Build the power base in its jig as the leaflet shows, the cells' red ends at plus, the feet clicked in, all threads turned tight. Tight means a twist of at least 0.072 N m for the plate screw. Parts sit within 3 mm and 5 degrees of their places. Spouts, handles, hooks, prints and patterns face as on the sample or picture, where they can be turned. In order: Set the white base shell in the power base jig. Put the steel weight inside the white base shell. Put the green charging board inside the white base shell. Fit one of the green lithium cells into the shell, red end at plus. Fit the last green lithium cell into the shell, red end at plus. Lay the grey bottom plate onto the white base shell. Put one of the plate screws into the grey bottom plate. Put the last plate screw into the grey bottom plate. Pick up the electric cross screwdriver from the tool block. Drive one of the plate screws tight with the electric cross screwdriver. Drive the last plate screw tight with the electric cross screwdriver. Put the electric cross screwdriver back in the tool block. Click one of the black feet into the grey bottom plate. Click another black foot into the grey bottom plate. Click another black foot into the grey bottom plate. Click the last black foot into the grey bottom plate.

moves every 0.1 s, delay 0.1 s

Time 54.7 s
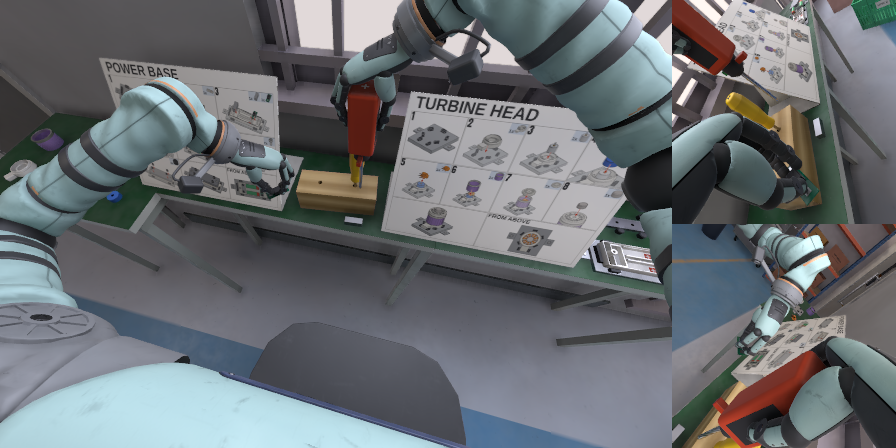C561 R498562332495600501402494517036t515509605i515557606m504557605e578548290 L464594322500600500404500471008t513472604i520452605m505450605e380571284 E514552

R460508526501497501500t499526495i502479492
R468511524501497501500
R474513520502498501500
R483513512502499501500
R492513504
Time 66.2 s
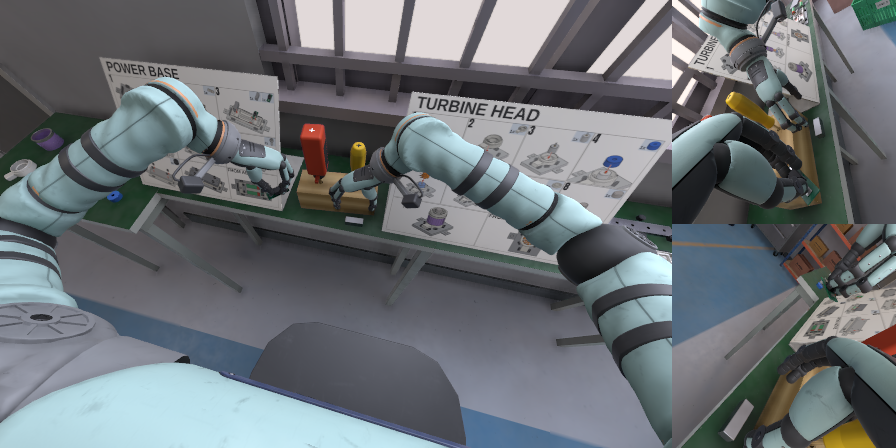C561 R503616325500600500401500516055t513506605i520573605m505575605e582581278 L464593322500600500404500471008t513472605i520452605m506451605e380571284 E514552

R502522499
R501511499
Ri500501500
R501499499
hold
R500499499
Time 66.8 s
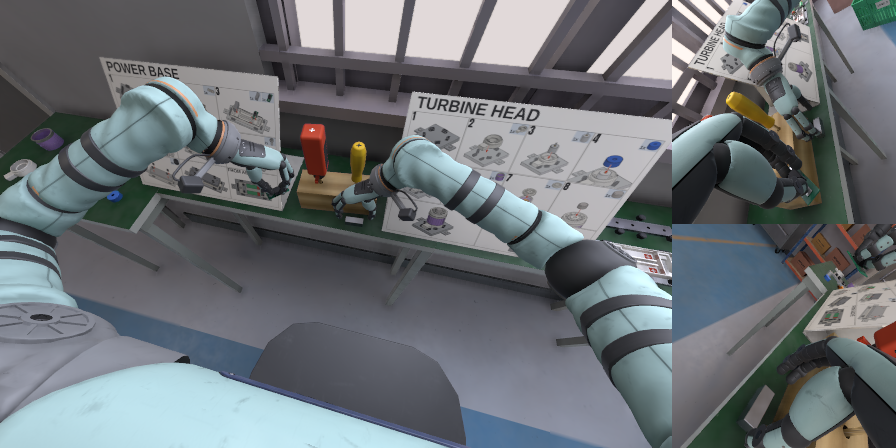C561 R503623325500600500401500516058t513504605i520575606m505575605e581585276 L464593322500600500404500471008t513472605i520452605m506451605e380571285 E514552

R500504499500501500500
R499510500
R500513500
R501512499
R501506498
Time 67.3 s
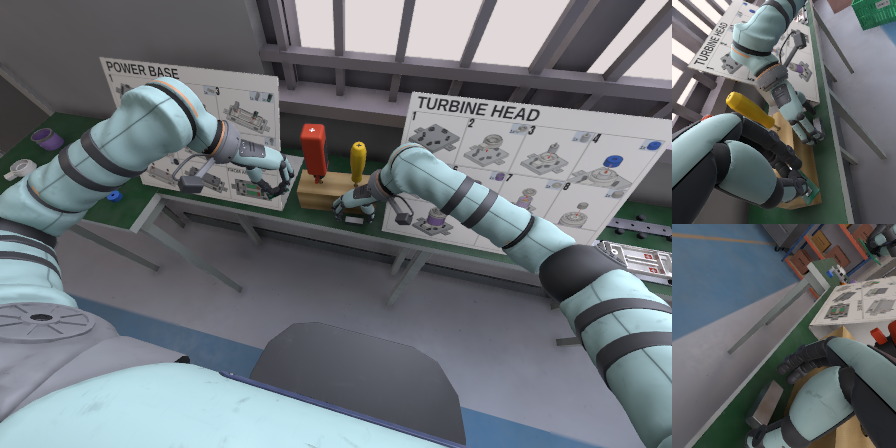C561 R503629325500600500401500517058t513504605i520575606m505575605e580587275 L464593322500600500404500471008t513472605i520452605m506451605e380571285 E514552

hold
R500499499
hold
Rt500502500i500498500m500497500
Rt500504500i500496500m500495500
